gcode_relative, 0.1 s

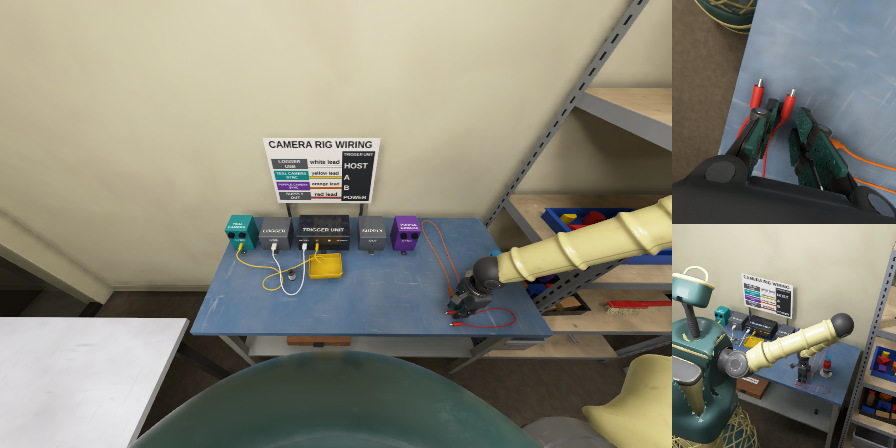R 459 -421 27, 0 -1 -100, 99 10 -1, 26. Base. Camera 132 -1 780, 70 0 -72, 0 -100 0

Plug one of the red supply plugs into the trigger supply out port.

G91 G1 X0.2 Y-0.1 Z-3.0
